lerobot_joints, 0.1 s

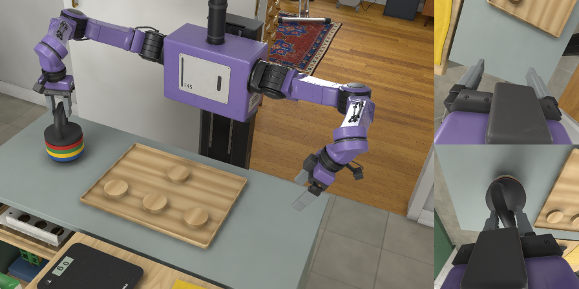R joints 122 56 73 92 -30 -122 -125, 519 -302 175, 0 0 -100, -38 93 0, 40. L joints 136 74 55 73 -16 -118 -35, 502 483 181, 12 -42 -90, -96 -26 0, 94. Torso joints 698. Base. Camera 1479 670 1040, -73 -33 -60, -45 89 6
{"right_j1.pos": 122.0, "right_j2.pos": 55.6, "right_j3.pos": 72.5, "right_j4.pos": 92.2, "right_j5.pos": -29.8, "right_j6.pos": -122.3, "right_j7.pos": -124.7, "right_grip.pos": 42, "left_j1.pos": 135.6, "left_j2.pos": 74.0, "left_j3.pos": 54.7, "left_j4.pos": 72.7, "left_j5.pos": -16.3, "left_j6.pos": -118.0, "left_j7.pos": -35.1, "left_grip.pos": 100, "t1.pos": 698.0, "forward.pos": 0.0, "left.pos": 0.0, "turn_left.pos": 0.0}

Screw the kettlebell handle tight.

{"right_j1.pos": 121.9, "right_j2.pos": 55.6, "right_j3.pos": 72.5, "right_j4.pos": 92.2, "right_j5.pos": -29.9, "right_j6.pos": -122.2, "right_j7.pos": -124.7, "right_grip.pos": 42, "left_j1.pos": 135.6, "left_j2.pos": 74.0, "left_j3.pos": 54.7, "left_j4.pos": 72.7, "left_j5.pos": -16.3, "left_j6.pos": -118.0, "left_j7.pos": -35.1, "left_grip.pos": 100, "t1.pos": 698.0, "forward.pos": 0.0, "left.pos": 0.0, "turn_left.pos": 0.0}
